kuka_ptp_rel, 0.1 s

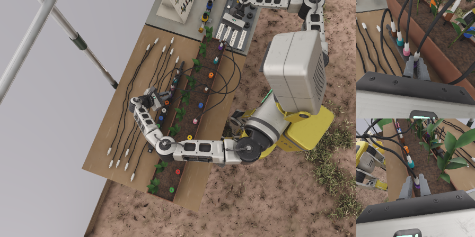R joints 77 65 -90 88 -38 72 -94, 430 -220 160, -13 81 -57, 98 18 3, 19. L joints 77 40 -103 58 -29 77 -113, 485 175 81, -26 -78 -57, -94 34 -5, 11. Torso joints 473. Base. Camera 222 407 1135, 13 -15 -98, -77 -64 0

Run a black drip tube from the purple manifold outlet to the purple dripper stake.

R: PTP_REL {A1 0.40, A2 0.21, A3 0.27, A4 0.63, A5 -0.08, A6 0.07, A7 0.79}
L: PTP_REL {A1 0.01, A2 0.02, A3 0.00, A4 0.05, A5 -0.01, A6 -0.02, A7 0.02}
L: GRIP(0.0)
